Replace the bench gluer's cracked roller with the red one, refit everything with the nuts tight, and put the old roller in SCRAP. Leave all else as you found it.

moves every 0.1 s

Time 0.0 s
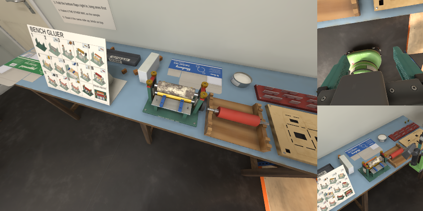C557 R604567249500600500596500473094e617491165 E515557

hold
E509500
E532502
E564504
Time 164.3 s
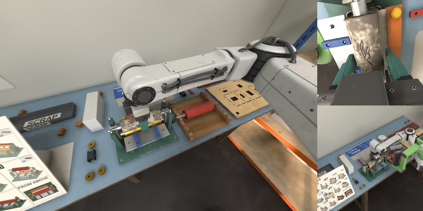C550 R479591307500600500462500593063e565533317 E475550

hold
R500499500500500500460
R500499500500500500460
R500499500500500500490
R500499500500500500490
R500499500500500500490
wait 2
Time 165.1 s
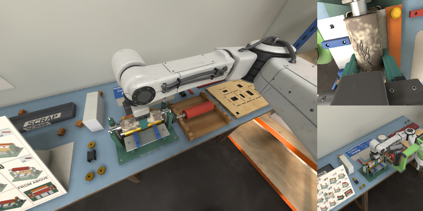C550 R479591307500600500462500593049e565533317 E475550

hold
hold
R500489500
R500479499
R500470499
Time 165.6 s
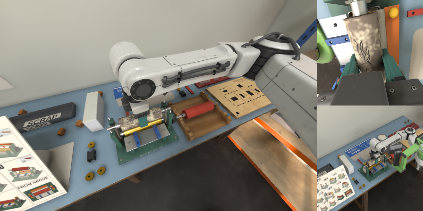C550 R480586307500600500462500593049e565531317 E475550

R501465500
R505461504
R511460509e510476498
R522464518e524478495
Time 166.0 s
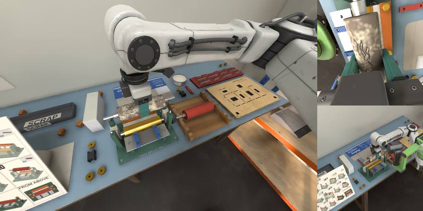C550 R483571310500600500462500592049e567524317 E475550

R533470526e533484492
R540479531e538494490
R542484533e539494488
R544492533e541484484
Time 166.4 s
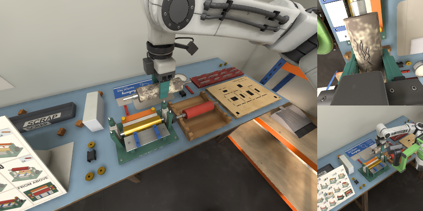C550 R500563323500600500462500592049e582519313 E475550

R544498534e538485483
R544503534e532497485
R543508534e528509487
R542514532e525515488
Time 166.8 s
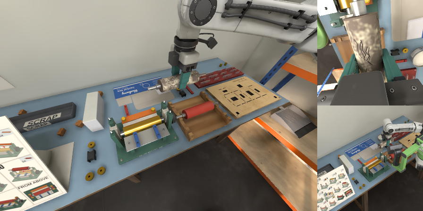C550 R519566337500600500462500592049e597517306 E475550

R540521531e523516488
R537528528e518518490
R533533525e514521492
R526540521
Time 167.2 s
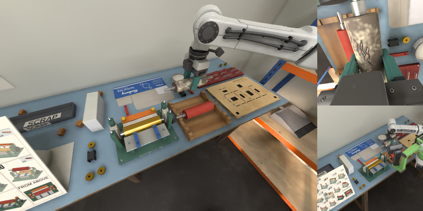C550 R534580349500600500462500593049e605526301 E475550

R521546516
R514549510e505526495
R508547506e501524497
R502537503e499520498
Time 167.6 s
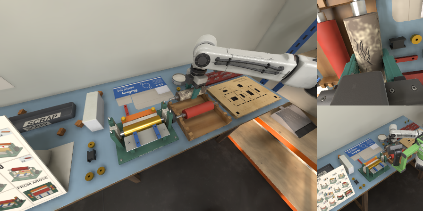C550 R540600353500600500462500593049e607537299 E475550

R499525500e498514499
R499511499
R499502499
hold
hold
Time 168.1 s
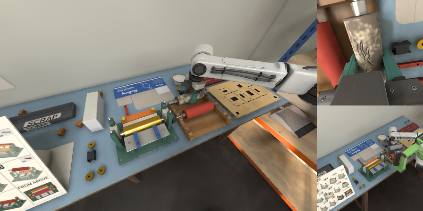C550 R540605353500600500462500593049e607541299 E475550

hold
R500499500
R500500500
R500502500
R500503500
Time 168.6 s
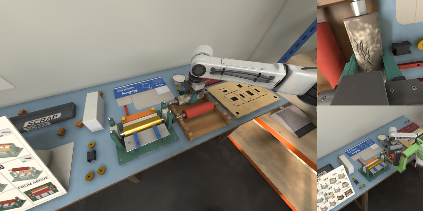C550 R540606353500600500462500593049e607542299 E475550

R500504500
R499503499
R499503499
R500502500
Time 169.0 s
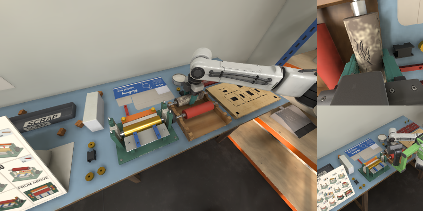C550 R539609353500600500462500593049e606543299 E475550

hold
R500500500500501500513
hold
hold
R500499499500500500500
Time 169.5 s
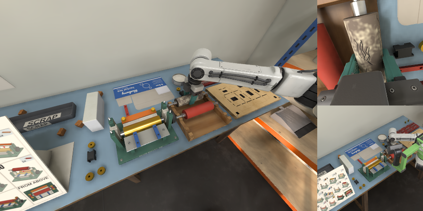C550 R539609353500600500462500593053e606544299 E475550

hold
R500500500
hold
hold
hold
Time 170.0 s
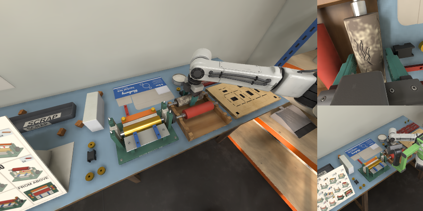C550 R539609353500600500462500593062e606544299 E475550

R500490500
R500480499
R501471498
R503467494500500500504e506480499
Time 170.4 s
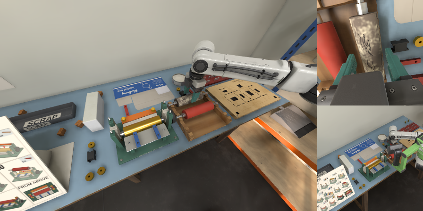C550 R540600352500600500463500593062e607540299 E475550

R508462481e516476491
R514463467
R517472460
R516485460
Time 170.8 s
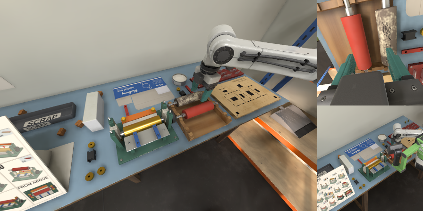C550 R545587339500600501462499593066e616532292 E475550

R511499472
R506509485
R502509495
hold
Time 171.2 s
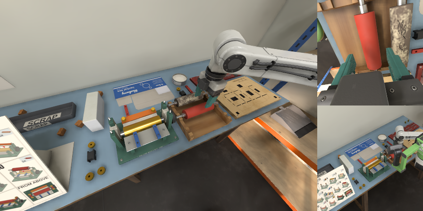C550 R547589333500600500463500593066e621534287 E475550

R500500500
hold
R500501500
R500508500
R500517500e499507500
R501527500
